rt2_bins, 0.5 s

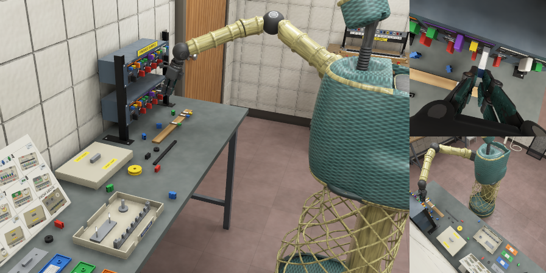R 963 -207 1050, 33 1 -94, 2 -100 0, 12. Base. Camera 83 1638 1851, 30 -83 -46, -93 -35 4

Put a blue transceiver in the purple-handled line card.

0 143 128 128 128 128 128 255 128 128 128
